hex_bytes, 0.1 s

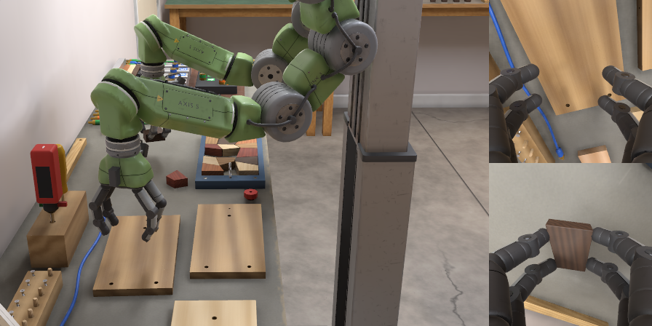R -240 602 1606, -5 100 -1, 54 1 -84, 41, tips 19 -28 147, 18 29 147, -18 24 146, -18 -24 146. L -213 590 1067, 0 100 0, 96 0 -28, 65, tips 19 40 146, 18 -41 147, -18 -41 147, -18 41 147. Base. Camera 679, 0 40 92, 100 0 0

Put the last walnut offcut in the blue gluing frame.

87692F7FD8017D96C2CB18008008008008008008008008008008008008008008008008008007CE800800800800800800800800800800800800800800800
